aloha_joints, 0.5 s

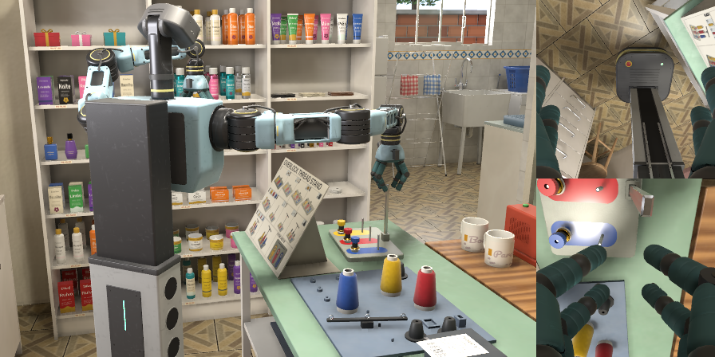R joints 94 67 -96 66 91 -87 54, 512 -519 219, 1 -2 -100, 57 -82 3, 28, tips 19 -22 131, 19 22 131, -19 22 131, -19 -22 131. L joints 129 34 -107 89 -59 97 -38, 473 147 417, 0 0 -100, 0 -100 0, 112, tips 19 66 131, 19 -66 131, -19 -66 131, -19 66 131. Torso joints 734. Base. Camera -1236 -874 672, 89 39 -24, 40 -92 -1
[2.246, 0.598, -1.860, 1.549, -1.026, 1.697, -0.667, 1.00, 0.019, 0.066, 0.131, 0.019, -0.066, 0.131, -0.019, -0.066, 0.131, -0.019, 0.066, 0.131, 1.643, 1.176, -1.680, 1.153, 1.593, -1.525, 0.937, 0.25, 0.019, -0.022, 0.131, 0.019, 0.022, 0.131, -0.019, 0.022, 0.131, -0.019, -0.022, 0.131, 0.734, 0.000, 0.000, 0.000]

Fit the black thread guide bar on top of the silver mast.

[2.245, 0.598, -1.861, 1.547, -1.028, 1.696, -0.669, 1.00, 0.019, 0.066, 0.131, 0.019, -0.066, 0.131, -0.019, -0.066, 0.131, -0.019, 0.066, 0.131, 1.589, 1.645, -1.654, 1.588, 1.557, -1.487, 0.599, 0.25, 0.019, -0.022, 0.131, 0.019, 0.022, 0.131, -0.019, 0.022, 0.131, -0.019, -0.022, 0.131, 0.734, 0.000, 0.000, 0.000]
